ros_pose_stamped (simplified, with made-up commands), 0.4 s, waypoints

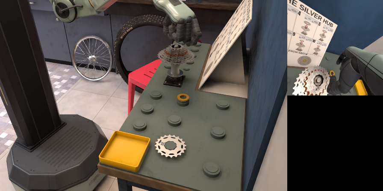R 711 80 175, 3 0 -100, 96 -27 2, 30, tips 22 23 129, 22 90 130, 8 52 89, -14 48 79. Camera 1033 -659 530, -44 69 -57, 85 52 -3
pose: {position: {x: 0.7107, y: 0.0799, z: 0.1746}, orientation: {x: 0.797, y: 0.604, z: 0.011, w: 0.007}}
gripper: {position: 0.0297}
thumb: {thumb_x: 0.0219, thumb_y: 0.0225, thumb_z: 0.1287}
index: {index_x: 0.0217, index_y: 0.0904, index_z: 0.1303}
middle: {middle_x: 0.0079, middle_y: 0.0521, middle_z: 0.0891}
ring: {ring_x: -0.0137, ring_y: 0.0485, ring_z: 0.0794}

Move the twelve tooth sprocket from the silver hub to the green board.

pose: {position: {x: 0.6833, y: 0.1174, z: 0.1658}, orientation: {x: 0.871, y: 0.492, z: 0.005, w: 0.013}}
gripper: {position: 0.0296}
thumb: {thumb_x: 0.0216, thumb_y: 0.0224, thumb_z: 0.1291}
middle: {middle_x: 0.0080, middle_y: 0.0521, middle_z: 0.0892}
ring: {ring_x: -0.0137, ring_y: 0.0485, ring_z: 0.0795}
